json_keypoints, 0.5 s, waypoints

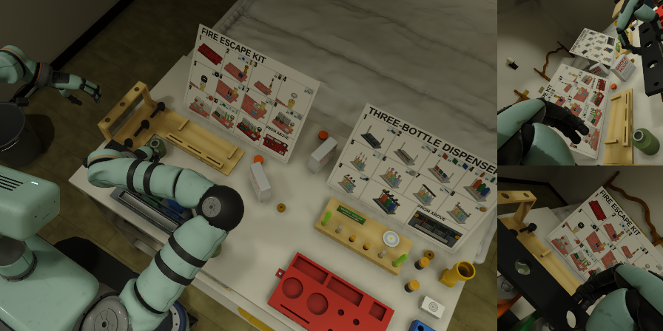R 429 1 213, 1 0 -100, 100 0 1, 30, tips 12 17 104, 19 60 105, 6 60 105. L 489 246 265, 14 -16 -98, -63 75 -21, 40, tips 13 -13 105, 20 -66 106, 5 -66 106. Base. Camera 159 -490 1192, 38 24 -89, 54 -84 0
{"right": {"points": [427.8, 0.5, 332.8, 403.8, 0.9, 212.6, 453.9, 0.9, 213.0], "thumb": [12.3, 17.3, 104.4], "index": [19.4, 60.1, 105.4], "middle": [5.5, 60.1, 105.4]}, "left": {"points": [472.1, 264.9, 382.4, 470.3, 268.2, 258.8, 507.7, 223.6, 271.4], "thumb": [13.0, -13.5, 104.5], "index": [20.2, -65.6, 105.7], "middle": [5.0, -65.6, 105.6]}, "base": [0.0, 0.0, 0.000]}

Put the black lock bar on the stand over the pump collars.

{"right": {"points": [428.1, 0.1, 321.5, 411.5, 0.4, 201.3, 446.8, 0.5, 201.6], "thumb": [14.7, 44.2, 96.1], "index": [18.1, 46.9, 102.2], "middle": [4.4, 46.8, 101.1]}, "left": {"points": [472.2, 265.0, 382.3, 470.4, 268.2, 258.8, 507.8, 223.5, 271.4], "thumb": [12.8, -14.1, 104.5], "index": [20.1, -65.1, 105.9], "middle": [4.9, -65.7, 105.5]}}
